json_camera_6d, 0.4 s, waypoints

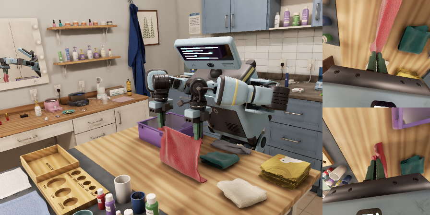R 3 83 1220, 3 97 25, 77 -18 62, 4. L 151 121 1048, 2 97 23, 77 -17 62, 4. Base. Camera 619, -7 -96 -27
{"right": {"position": [0.003, 0.083, 1.220], "rotation": [-0.641, -0.174, 0.748, 0.767, -0.180, 0.615], "gripper": 0.004}, "left": {"position": [0.151, 0.121, 1.048], "rotation": [-0.640, -0.166, 0.750, 0.768, -0.166, 0.619], "gripper": 0.004}, "base": [0.000, 0.000, 0.000]}

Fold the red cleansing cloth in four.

{"right": {"position": [-0.024, 0.128, 1.206], "rotation": [-0.642, -0.175, 0.747, 0.766, -0.112, 0.632], "gripper": 0.002}, "left": {"position": [0.125, 0.165, 1.034], "rotation": [-0.641, -0.163, 0.750, 0.767, -0.107, 0.633], "gripper": 0.002}, "base": [0.000, 0.000, 0.000]}
